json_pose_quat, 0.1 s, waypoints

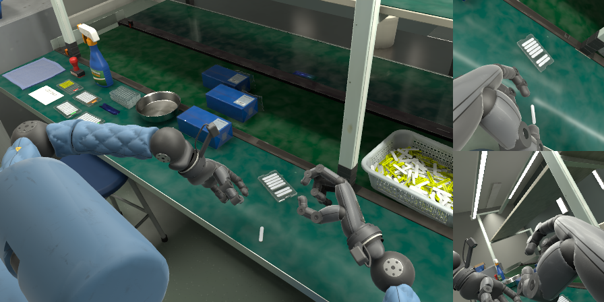R 611 3 191, -21 97 -14, 80 25 54, 8, tips 17 29 108, 25 64 109, 6 44 75, -13 40 66. L 585 136 99, 6 -81 -58, -63 -48 61, 29, tips 17 -15 108, 27 -77 109, 6 -44 75, -13 -40 67. Camera 95 -333 807, 54 55 -64, 67 -74 -9
{"right": {"position": [0.611, 0.003, 0.191], "rotation": [0.371, -0.288, -0.698, -0.540], "gripper": 0.008, "thumb": [0.017, 0.029, 0.108], "index": [0.025, 0.064, 0.109], "middle": [0.006, 0.044, 0.075], "ring": [-0.013, 0.040, 0.066]}, "left": {"position": [0.585, 0.136, 0.099], "rotation": [0.421, 0.842, -0.287, 0.177], "gripper": 0.029, "thumb": [0.017, -0.015, 0.108], "index": [0.027, -0.077, 0.109], "middle": [0.006, -0.044, 0.075], "ring": [-0.013, -0.040, 0.067]}}

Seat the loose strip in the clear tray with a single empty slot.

{"right": {"position": [0.610, -0.007, 0.198], "thumb": [0.018, 0.029, 0.108]}, "left": {"position": [0.587, 0.125, 0.085], "rotation": [0.329, 0.877, -0.322, 0.138], "thumb": [0.018, -0.015, 0.108], "index": [0.027, -0.077, 0.108], "ring": [-0.013, -0.041, 0.066]}}
